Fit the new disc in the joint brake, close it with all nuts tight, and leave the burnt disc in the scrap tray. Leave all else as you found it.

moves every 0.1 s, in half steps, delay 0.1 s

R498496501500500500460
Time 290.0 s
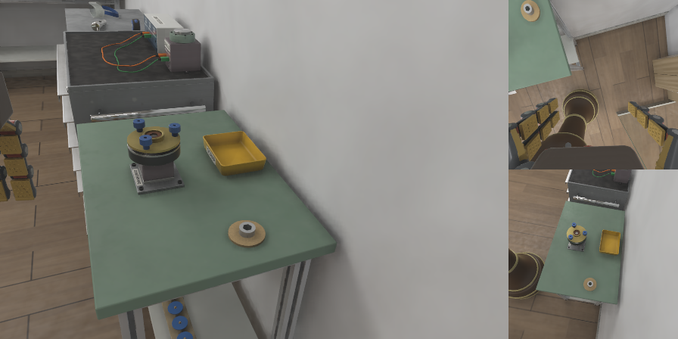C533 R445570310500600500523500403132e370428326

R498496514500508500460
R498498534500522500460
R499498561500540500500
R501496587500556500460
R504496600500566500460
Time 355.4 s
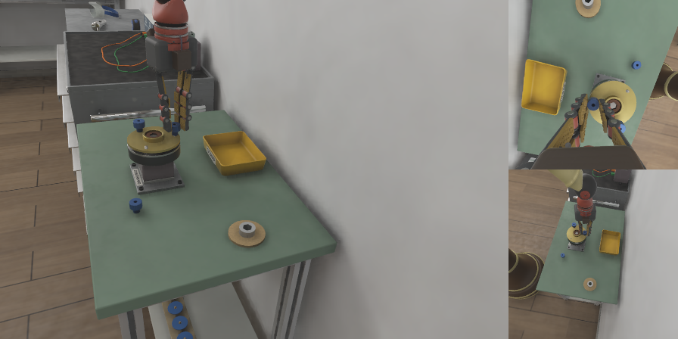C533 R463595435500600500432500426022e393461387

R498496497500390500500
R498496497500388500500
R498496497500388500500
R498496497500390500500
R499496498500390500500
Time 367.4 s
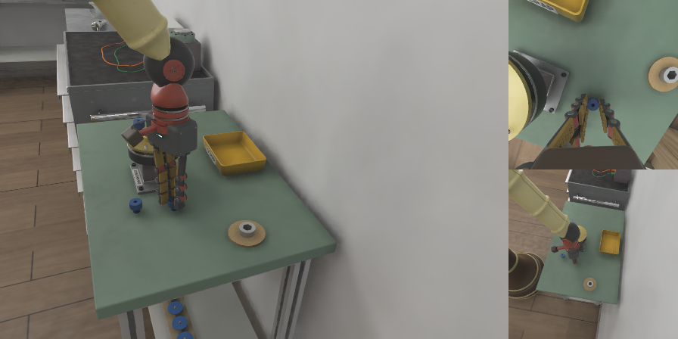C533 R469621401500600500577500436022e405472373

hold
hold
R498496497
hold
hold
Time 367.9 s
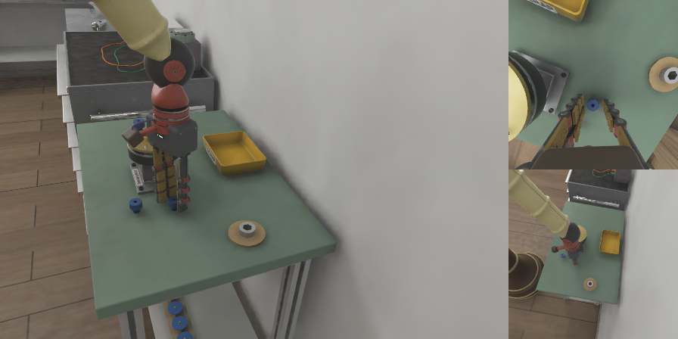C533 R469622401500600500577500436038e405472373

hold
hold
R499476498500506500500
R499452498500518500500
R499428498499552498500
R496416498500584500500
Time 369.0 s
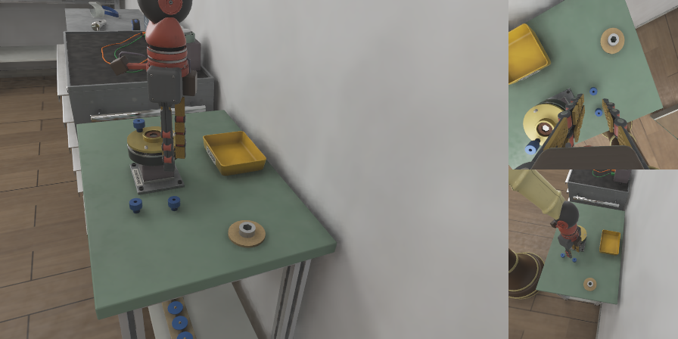C533 R468594402500600500494500400038e395454370

R456464554501602502500
R449484565500602503500
R448494567500602503500
R451496568500602500500
R450496566502602499500
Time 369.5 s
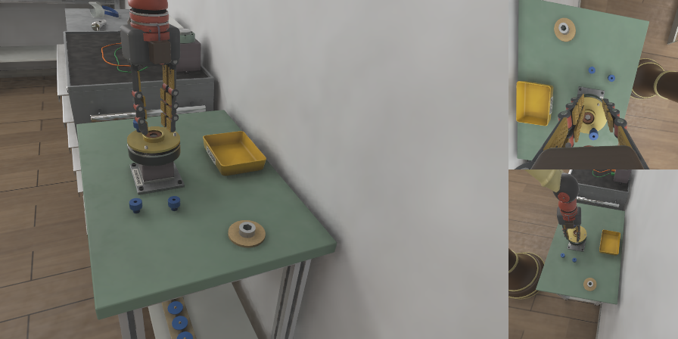C533 R457586417500600499415500448038e387448376

R447498566502602499500
R449504562501600502500
R461522548501592502500
R476538531501578502500
R487538513503554500500
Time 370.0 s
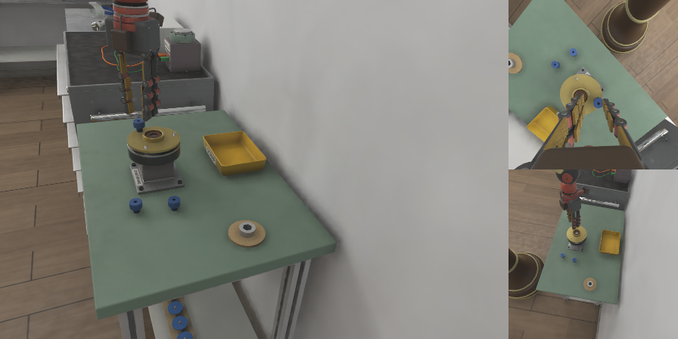C533 R445588434500600499407500537038e381449385

R496528501502530499500
R498512497502514499500
hold
R498496497
hold
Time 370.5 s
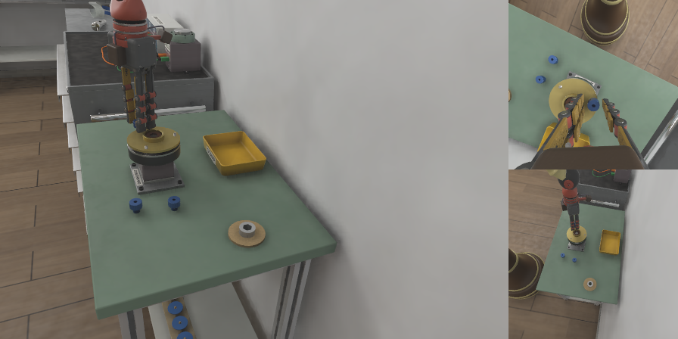C533 R443595437500600500421500561038e382453388

R499496498500500500462
R499496498
hold
hold
hold
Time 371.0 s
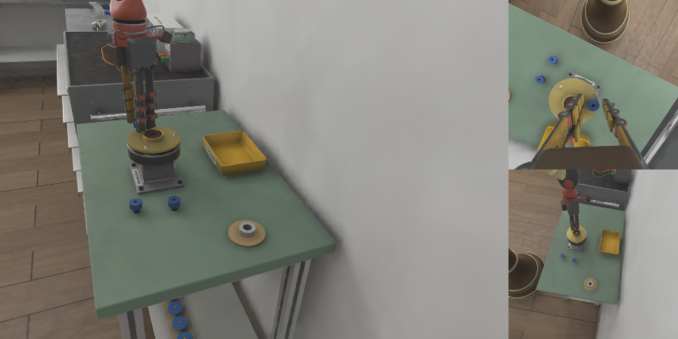C533 R443595437500600500421500561038e383453388

hold
hold
hold
hold
hold
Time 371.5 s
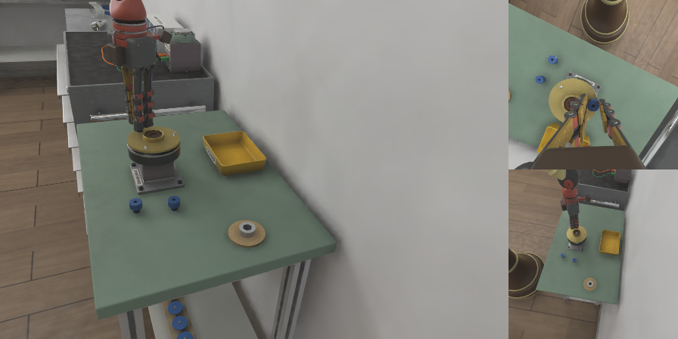C533 R443595437500600500421500561023e383453388

R498496497500492500500
R498496497500452500500
R499496498500412500500
R499496498500394500500
R499496498500390500500
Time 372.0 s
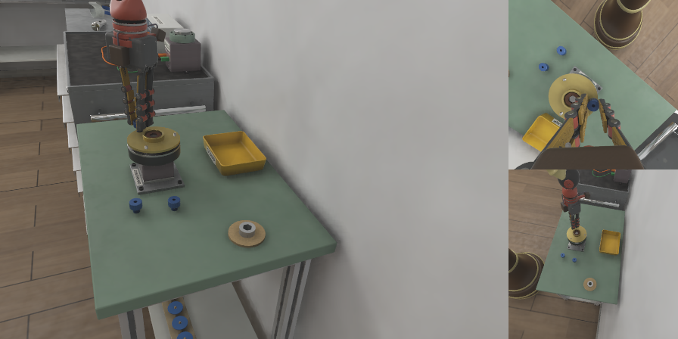C533 R443595437500600500405500531022e383453388

R498496497503390500500
R498496497501390502500
R496496498500390500500
R496496498500388500500
R496496498500390500500
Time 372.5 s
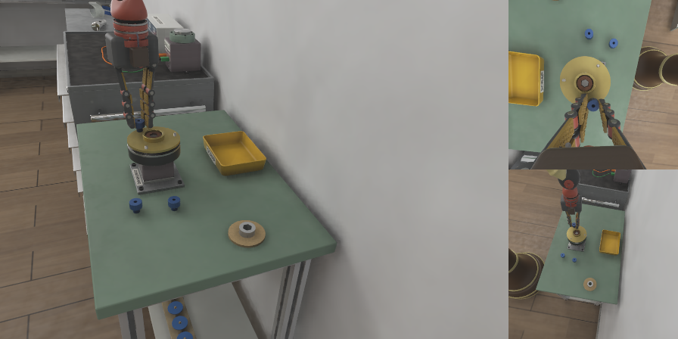C533 R443595437500600500418500443022e382453388

R495496496500390500500
R495496496501390502500
R495496496501390502500
R495496496500390500500
R495496496500388500500
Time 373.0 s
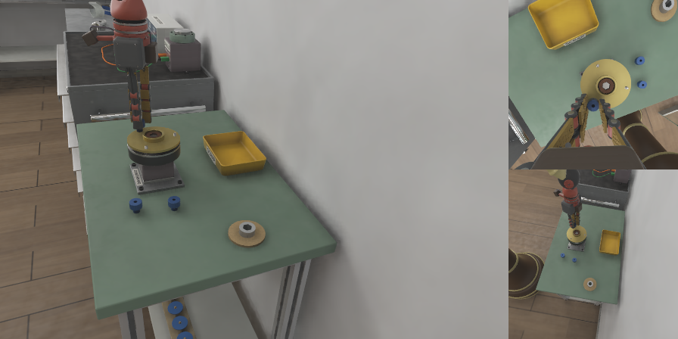C533 R444595437501600500507500400022e382453388

R495496496498388501500
R496496495498390501500
R495496494498390501500
R495496494500390500500
R496496495500390500500
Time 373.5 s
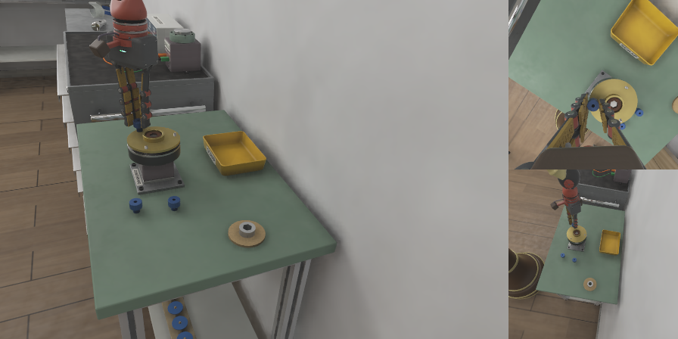C533 R443595437500600500590500456022e382453388

R496496495500390500500
R498496494500390500500
R498496494500390500500
R498496494499390498500
R499496496499390498500
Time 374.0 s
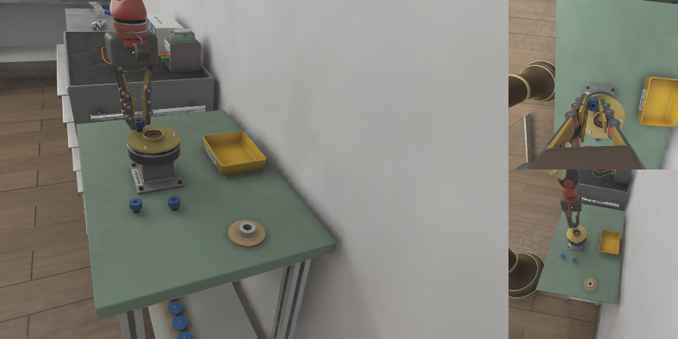C533 R443595437500600500578500563022e382453388

R499496496500388500500
R499496496500388500500
R500496497500390500500
R500496497500398500511
R500496497502436499500
